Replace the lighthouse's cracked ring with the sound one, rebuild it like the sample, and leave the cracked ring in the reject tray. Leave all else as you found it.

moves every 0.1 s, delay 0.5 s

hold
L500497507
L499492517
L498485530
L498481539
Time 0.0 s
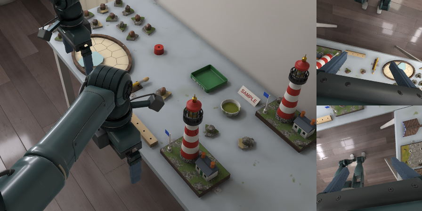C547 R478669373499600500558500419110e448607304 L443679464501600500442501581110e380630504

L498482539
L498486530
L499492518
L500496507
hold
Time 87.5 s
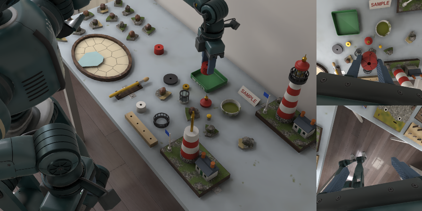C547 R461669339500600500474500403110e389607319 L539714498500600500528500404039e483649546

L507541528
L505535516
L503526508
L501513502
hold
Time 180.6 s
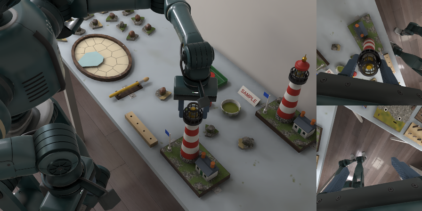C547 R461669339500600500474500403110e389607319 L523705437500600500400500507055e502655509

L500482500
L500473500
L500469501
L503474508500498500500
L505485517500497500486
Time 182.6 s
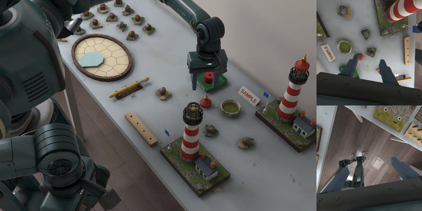C547 R461669339500600500474500403110e389607319 L535717478500600500401500486054e490658538

L502524508
L501513502500500499500
L500504500
hold
hold
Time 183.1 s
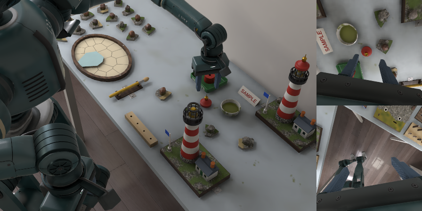C547 R461669339500600500474500403110e389607319 L540736496499600500402499478054e485664543

L500516500
L501531500e504509492
L500537500
L501531500
L500519500
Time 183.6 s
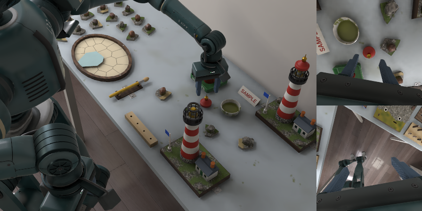C547 R461669339500600500474500403110e389607319 L540743498500600500403500477054e485667542

hold
hold
L500500499500500500482
hold
L500501500
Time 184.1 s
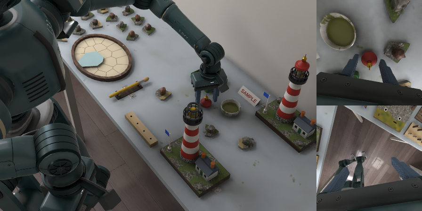C547 R461669339500600500474500403110e389607319 L541756498500600500403500477054e486671539

hold
hold
hold
hold
hold
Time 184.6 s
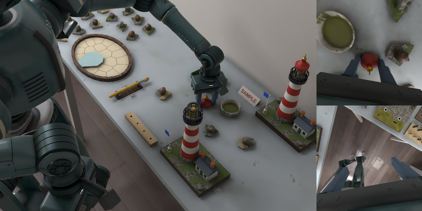C547 R461669339500600500474500403110e389607319 L541758498500600500403500477042e486672538

hold
L500499500
L500494500
L500481499
L499467497
L499455493
L497450488
L495449483
L494450478
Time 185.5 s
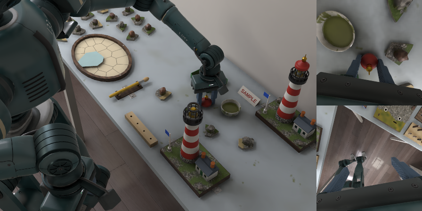C547 R461669339500600500474500403110e389607319 L541756498500600500403500477041e486672538

L492453474
L491455470
L490458466
L490460464e514486482
L489463461e515485479
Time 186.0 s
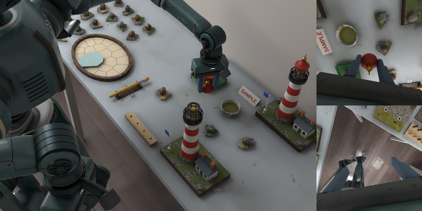C547 R461669339500600500474500403110e389607319 L539732492500600500403500477041e486664542

L488465460
L487468459
L487468457
L487471456
L487474454
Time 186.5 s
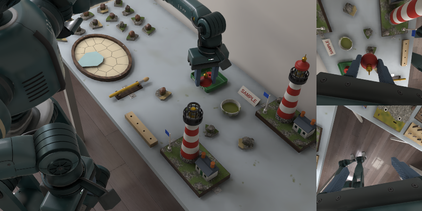C547 R461668339500600500474500403110e389607319 L534710475500600500403500477041e490657537

L486482455500500500500
L488491459
L492505471
L496514485
L498513495
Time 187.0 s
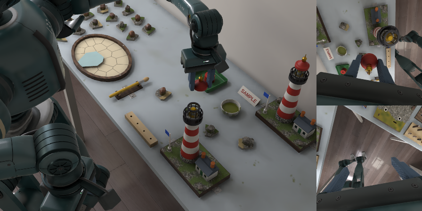C547 R461669339500600500474500403110e389607319 L528693453500600500403500477041e498650522

hold
hold
hold
hold
L500501500
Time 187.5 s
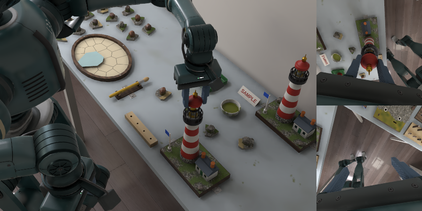C547 R461669339500600500474500403110e389607319 L523693437500600500403500477041e502649508

L499503500
L499505500
L500505500
L500505500
L500505500
L500504500
hold
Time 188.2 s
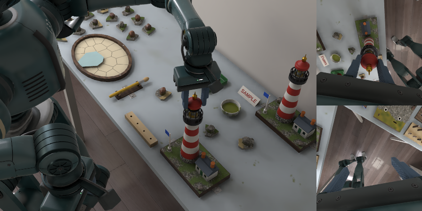C547 R461669339500600500474500403110e389607319 L523694437500600500403500477041e503650508

hold
L500501501500500500513
hold
L500500500
hold
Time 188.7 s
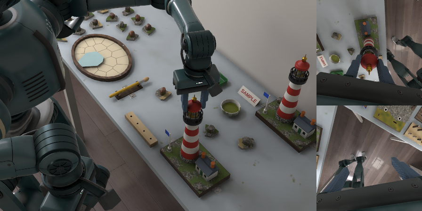C547 R461669339500600500474500403110e389607319 L523697437500600500403500477041e502651508

L500495500
L500485500
L500472500
L500462499
L496460503501500500540e498476501
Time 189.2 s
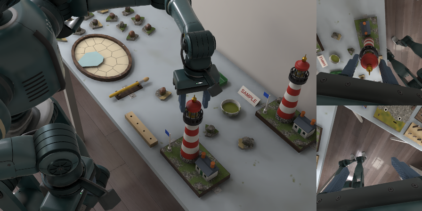C547 R461669339500600500474500403110e389607319 L523697437500600500403500477054e502651508

L485464510501500500540e495470510
L473471517500500500540e491470522
L462477523500500500540e488474529
L460483524500500500536e488482528
L467488520
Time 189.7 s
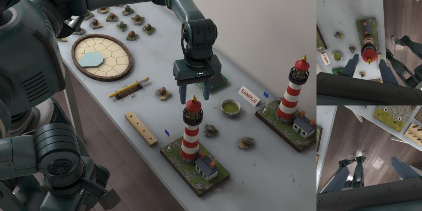C547 R461669339500600500474500403110e389607319 L523687437500600500403500477054e502646507

L478493513
L490497506
hold
L500500500
hold
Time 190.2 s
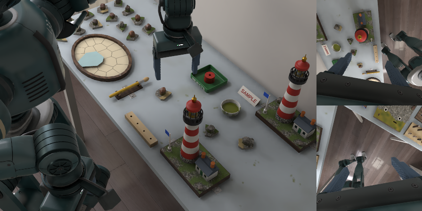C547 R461669339500600500474500403110e389607319 L508672446501600500403501477092e498633518

hold
hold
hold
hold
hold
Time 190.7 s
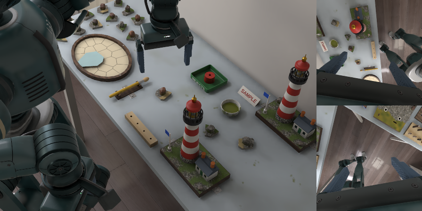C547 R461669339500600500474500403110e389607319 L503670449500600500403500477110e496632521

hold
hold
hold
hold
hold
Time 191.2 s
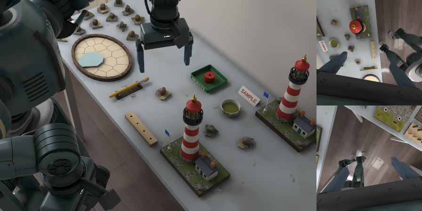C547 R461669339500600500474500403110e389607319 L503670449500600500403500477110e496632521

hold
hold
hold
hold
hold
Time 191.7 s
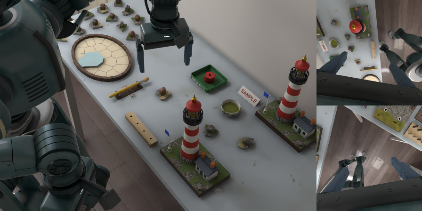C547 R461669339500600500474500403110e389607319 L503670449500600500403500477110e496632521

done
